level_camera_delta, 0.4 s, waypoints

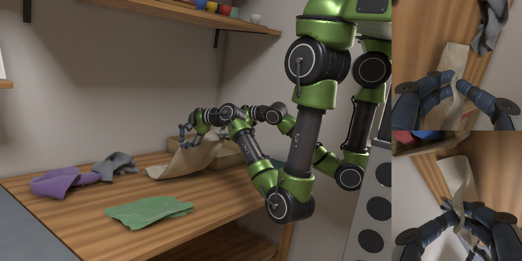R 155 335 1393, -66 74 15, 46 55 -70, 0, tips 0 -6 143, 12 8 145, -12 7 145. L 1 349 1253, -43 81 40, -70 -58 42, 0, tips 0 7 143, 12 -10 145, -12 -10 145. Base. Camera 533, 3 23 97, 99 -13 0

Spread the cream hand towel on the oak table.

R545561459504500494500t500515492i500489495m500487494 L543559461498500499499t500486492i500513495m500512495 B500500500
